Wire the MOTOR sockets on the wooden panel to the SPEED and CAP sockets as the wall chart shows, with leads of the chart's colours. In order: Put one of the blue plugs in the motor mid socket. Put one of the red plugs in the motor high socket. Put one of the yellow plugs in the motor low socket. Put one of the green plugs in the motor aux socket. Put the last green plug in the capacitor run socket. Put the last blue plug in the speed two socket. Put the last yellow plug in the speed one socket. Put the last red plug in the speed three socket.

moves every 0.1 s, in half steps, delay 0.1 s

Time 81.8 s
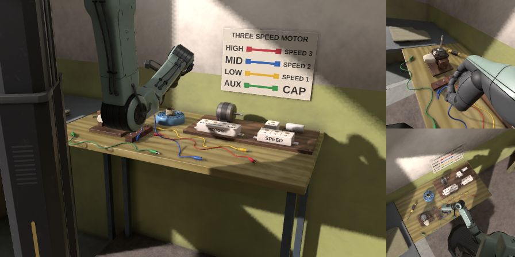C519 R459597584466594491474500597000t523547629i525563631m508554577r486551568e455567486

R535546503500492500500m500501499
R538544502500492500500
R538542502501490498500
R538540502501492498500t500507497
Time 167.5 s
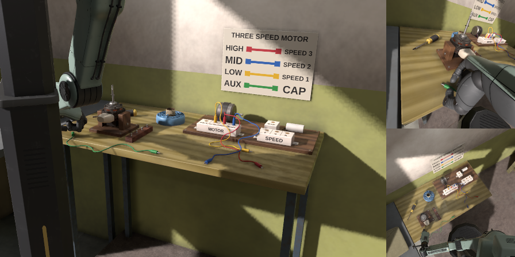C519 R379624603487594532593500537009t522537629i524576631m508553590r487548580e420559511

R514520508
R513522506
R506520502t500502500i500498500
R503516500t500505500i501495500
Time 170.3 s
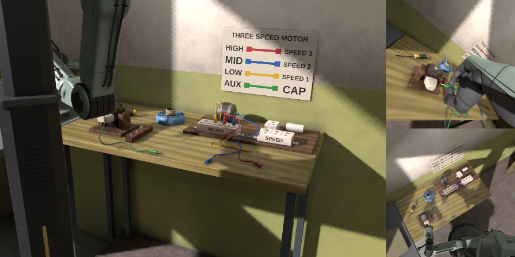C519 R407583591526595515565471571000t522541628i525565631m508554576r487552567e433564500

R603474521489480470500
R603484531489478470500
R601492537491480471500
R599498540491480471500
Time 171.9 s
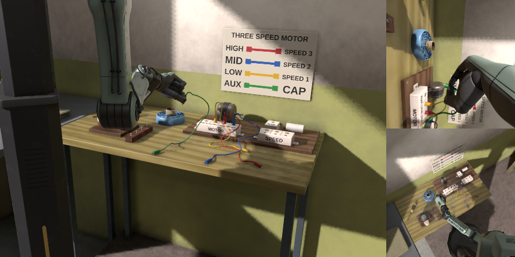C519 R496593618581553523484481597000t522541628i525565631m508554576r487552567e451568489

R582546526492480477500
R562546519492482480500
R536544511494486484500
R512542504495490489500
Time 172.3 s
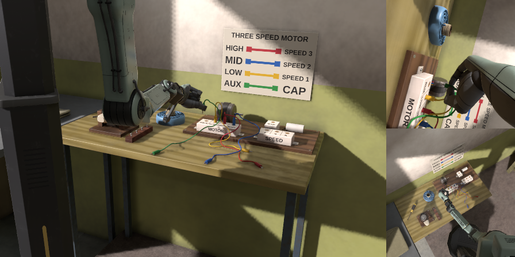C519 R514603624586540532468492595000t522541628i525565631m508554576r487552567e454567495

R502526501t502507498
R500508500t502504498i501496498
R500502500m500500501r500499501
Rr500499502
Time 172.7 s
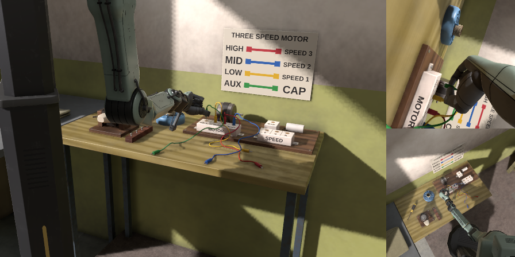C519 R516608625586536535464496593000t522541629i525565631m508554576r487552567e455567496

Rm500500502
Rt501504499
R502502501498500496500
R502506501499500492500
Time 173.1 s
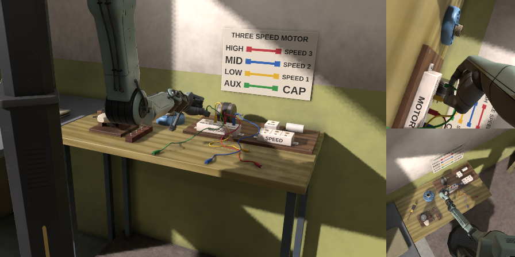C519 R516608625586537535464496593000t523541628i525565631m508554578r487551569e455567496

R502510501499500494500
R500514500
R500514500
R501514498
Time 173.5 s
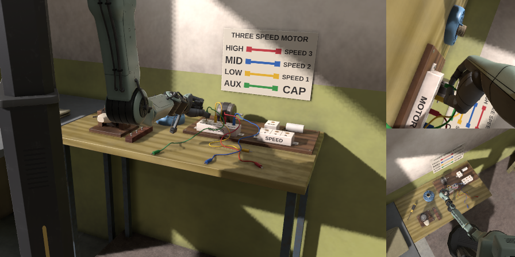C519 R516610625588534535464498593000t523541629i525565631m508554578r487551569e455567497

R500512497t501505498
R500510497498500499500t502506498i501495498m500500499
Rt502506497i501494497r500500499
Rt503507497i501493496m500500498
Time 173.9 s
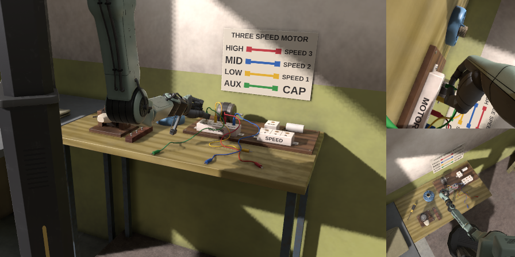C519 R516611625588533535464498593000t522541628i525565631m508554578r487551569e455566498

Rt503507497
Rt503508497i501492496r500501499
Rt503510496i502490495
R502512497t504517491i503484490m500500501r500500501
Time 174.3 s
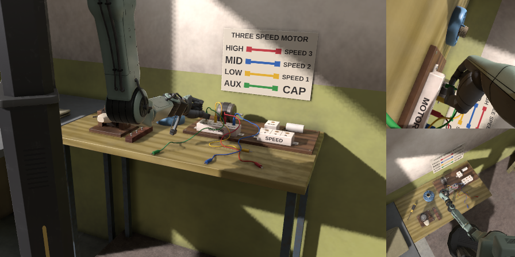C519 R516611625588533535464498593000t522542628i525565631m508554576r487551568e455566498

R503516495t505524486i505478484
R503516495r499500500
R502520494t505524486i505477484m500500499
R503522492r500500499
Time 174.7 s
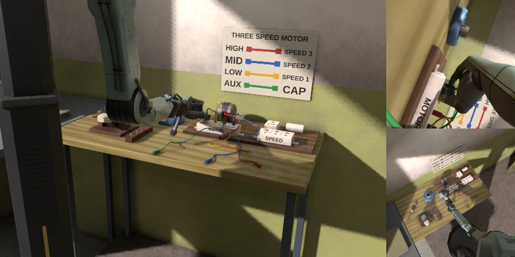C519 R516612625588533535464498593000t522542628i525565631m508554577r486551569e455566498

R503524492
R504528491
R504530491t505523486i505476483
R504528491
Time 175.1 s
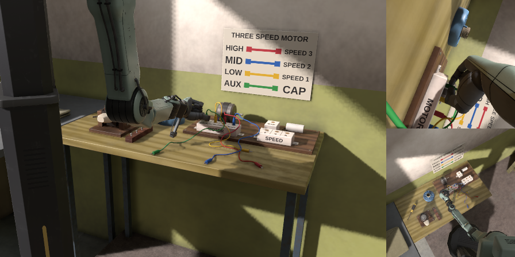C519 R516614624588533535464498593000t521543628i525565631m508554576r486552568e455566498

R505530489
R505530489
hold
hold
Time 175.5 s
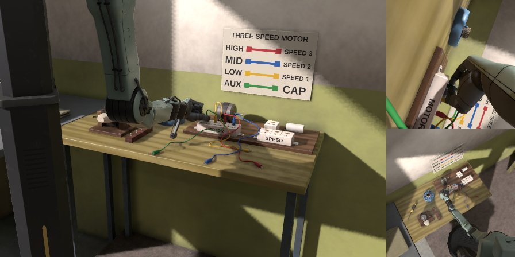C519 R516614624588532535464497593000t520543628i525566632m508554576r486552568e456566498

R503524492t503512494i503487492
R503516495t501500500i500499500
R502510497t500499500i500501500
R501500498t501499500
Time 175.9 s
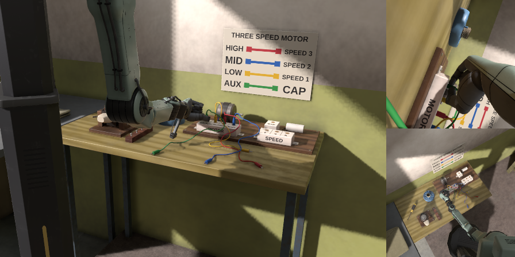C519 R516615624587533535464498593000t519542628i525566632m508554576r486552568e455566498

R502482501t501499500
R500472500500500500500t500498500i500501500
R495468497498500503500t500495500i500505500m500500501r500500501
R490472493497498505500t501490502i499512499m500499506r500498505
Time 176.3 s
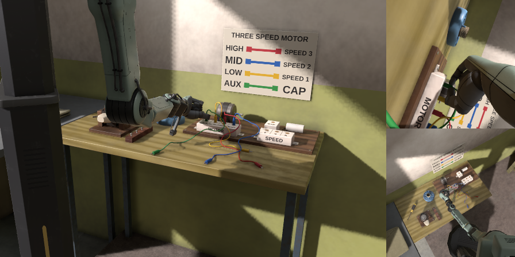C519 R516611624587534534464498593001t520540628i524568632m508554576r486552568e455567497

R487476494495498507500t502493501m500500507r500499506
R487480491493498510500t502498500i499505499m500500507r500499506
R480482486491496513500t501502500m500500507r500499506
R478484482490496515500m500499506r500498505
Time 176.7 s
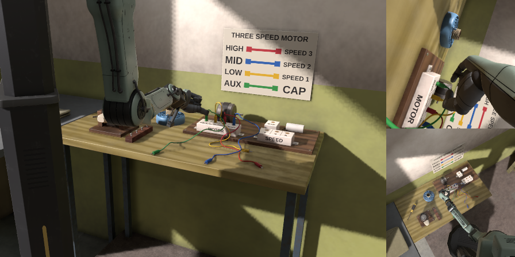C519 R512606622584541534462500593013t522534628i523578631m508553584r486550575e454567494

R478484479488496516500i500498500m500500505r500499504
R474490467485494521500t500501499i500498499
R468494451482492526500t501504498i501495498m500500499r500500499
R466494444480492528500t501500500i500499500m499500500r500500501
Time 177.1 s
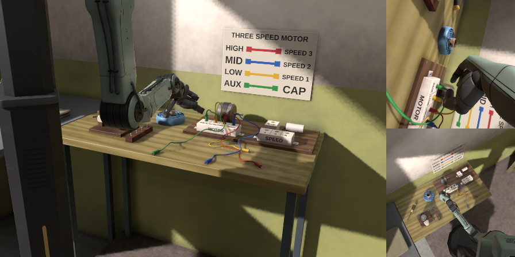C519 R506604616576556533458504591010t522536628i524576630m508553590r486549579e453567490

R467496443479492529500t501502499i501497499m500500499r500500499
R467496443479494529500t500499501i500502501m500500501r500500501
R466498444479494529500
R468498445478492531500
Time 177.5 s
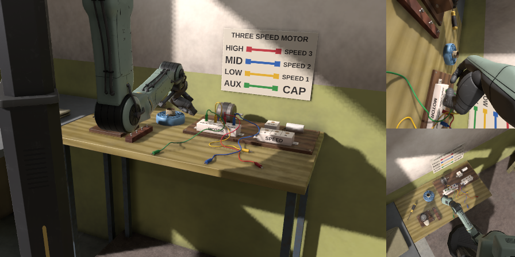C519 R497604603560575528451507587008t523537628i524575630m508552589r486548579e452568484

R470500445478492531500
R470504445478494528500
R469508447477494530500
R469512447477494530500
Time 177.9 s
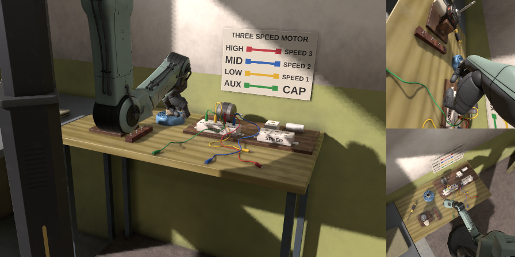C519 R489604591540590518443508582009t523536629i524576630m508552589r486548580e451568483

R472516449477494530500
R472520449477494530500
R472524449478494531500
R474530450478494531500
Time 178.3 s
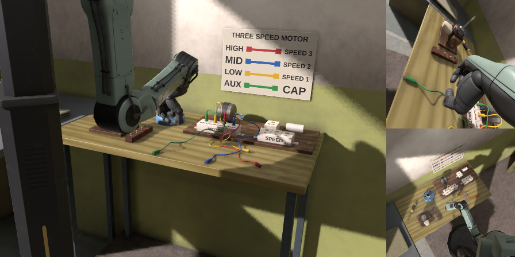C519 R481608579518598505436508577009t523536629i524576630m508552589r486548580e452568484

R473532452477494530500
R472534453477494530500
R473536454478494528500
R477538459478492528500
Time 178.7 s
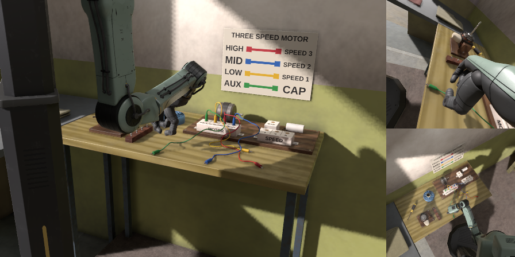C519 R474615568496599490431504572009t523536629i524576630m508552589r486548580e452568485

R483540469479492527500
R493538483484494523500
R499532494488496516500
R500518500
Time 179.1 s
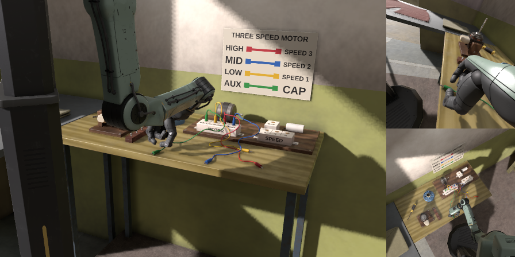C519 R470623561478595476427500568009t523536629i524576630m508552589r486548580e456567489

hold
hold
hold
R495508504500494500500
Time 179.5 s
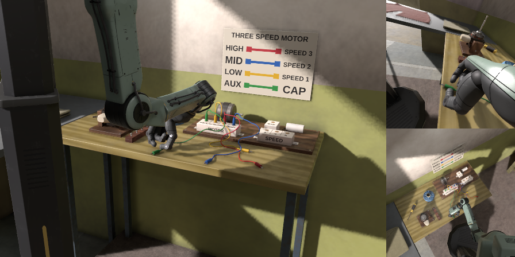C519 R470624561477594475426500568009t523536629i524576630m508552589r486548580e457567490

R490516510500490500500
R490518510500490500500
R494518505500494500500t500502500i500499500
R499520502t500505500i500495500
